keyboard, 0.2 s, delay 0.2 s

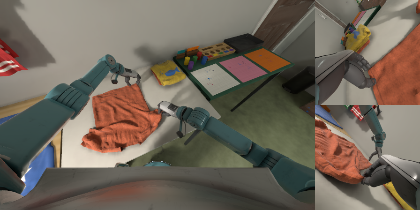R 18 513 283, -31 91 27, -69 -41 60, 0, tips 14 37 125, 21 50 126, 5 52 127. L -164 531 515, -5 99 9, -90 0 -44, 36, tips 15 -22 124, 21 -72 125, 4 -73 125. Base. Head 0 57. Camera 1345, 0 84 54, 100 0 0

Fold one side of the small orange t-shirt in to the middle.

L> f7 x1
